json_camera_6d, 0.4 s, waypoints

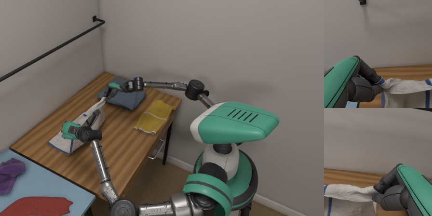R -316 -53 1307, -59 73 35, -68 -68 26, 0, tips 15 45 124, 22 52 126, 3 45 124, -12 47 121, -28 49 109. L -428 101 1124, -25 19 95, 92 34 17, 0, tips 13 -46 123, 22 -52 126, 5 -52 125, -12 -47 122, -28 -49 109. Base. Camera 1952, 9 -73 -67
{"right": {"position": [-0.316, -0.053, 1.307], "rotation": [-0.430, 0.086, -0.899, -0.685, -0.680, 0.263], "gripper": 0.000, "thumb": [0.015, 0.045, 0.124], "index": [0.022, 0.052, 0.126], "middle": [0.003, 0.045, 0.124], "ring": [-0.012, 0.047, 0.121], "little": [-0.028, 0.049, 0.109]}, "left": {"position": [-0.428, 0.101, 1.124], "rotation": [0.295, -0.920, 0.256, 0.923, 0.344, 0.173], "gripper": 0.000, "thumb": [0.013, -0.046, 0.123], "index": [0.022, -0.052, 0.126], "middle": [0.005, -0.052, 0.125], "ring": [-0.012, -0.047, 0.122], "little": [-0.028, -0.049, 0.109]}, "base": [0.000, 0.000, 0.000]}

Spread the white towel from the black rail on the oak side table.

{"right": {"position": [-0.327, -0.056, 1.310], "rotation": [-0.429, 0.081, -0.900, -0.684, -0.680, 0.265], "gripper": 0.000, "thumb": [0.020, 0.076, 0.106], "index": [0.019, 0.030, 0.116], "middle": [0.005, 0.037, 0.120], "ring": [-0.012, 0.047, 0.122], "little": [-0.027, 0.050, 0.109]}, "left": {"position": [-0.439, 0.097, 1.127], "rotation": [0.295, -0.920, 0.257, 0.923, 0.344, 0.174], "gripper": 0.000, "thumb": [0.020, -0.078, 0.106], "index": [0.018, -0.029, 0.115], "middle": [0.005, -0.041, 0.120], "ring": [-0.012, -0.047, 0.122], "little": [-0.028, -0.049, 0.109]}, "base": [-0.011, 0.000, 0.001]}
